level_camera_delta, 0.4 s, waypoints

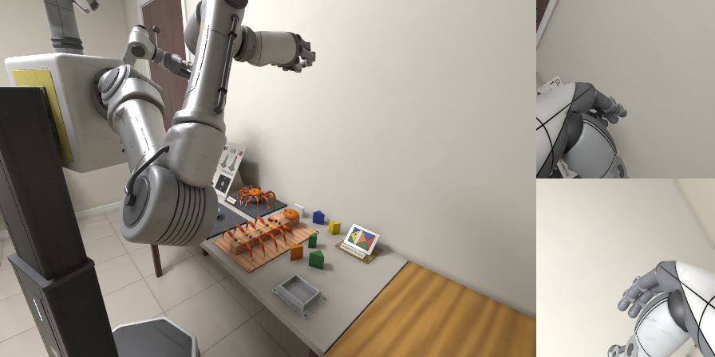R 57 -59 688, 32 26 91, 95 -8 -31, 45, tips 14 21 134, 26 81 135, 6 82 135, -11 43 71. L -323 -63 1222, 96 29 -3, 6 -31 -95, 104, tips 9 10 133, 25 -112 135, 6 -113 135, -11 -113 131. Base. Camera 570, 1 35 94, 100 -2 0

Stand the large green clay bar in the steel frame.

R500500500500500500495t500501500i500497500m500496500r501500500 L500500500t500500500 B500500500
